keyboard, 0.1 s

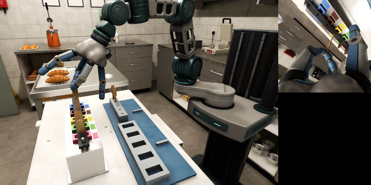R -211 201 505, -52 82 -23, 40 0 -92, 0, tips 0 -7 157, 102 0 154, 0 9 157, -98 0 155. Base. Camera 1297, 0 41 91, 100 0 0

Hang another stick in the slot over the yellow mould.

> f1
